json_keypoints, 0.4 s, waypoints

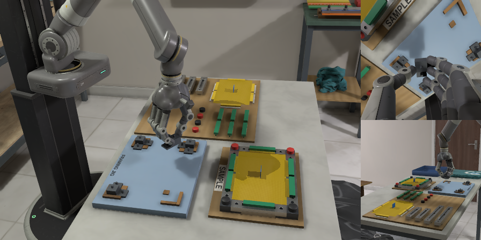R 612 -131 127, -3 -4 -100, -48 -87 5, 25, tips 0 -23 175, 30 22 178, 0 25 179, -30 17 176. Camera 1164 -1023 782, -43 75 -50, 88 48 -5
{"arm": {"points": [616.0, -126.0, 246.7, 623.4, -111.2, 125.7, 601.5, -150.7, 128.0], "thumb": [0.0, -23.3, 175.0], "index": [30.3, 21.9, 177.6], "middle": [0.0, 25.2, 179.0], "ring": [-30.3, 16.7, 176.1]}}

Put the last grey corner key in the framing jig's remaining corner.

{"arm": {"points": [668.2, -215.0, 233.4, 675.8, -210.8, 112.8, 649.0, -224.8, 114.4], "thumb": [0.0, -15.3, 173.0], "index": [30.3, 15.9, 175.6], "middle": [0.0, 14.2, 175.0], "ring": [-30.3, 16.8, 175.7]}}
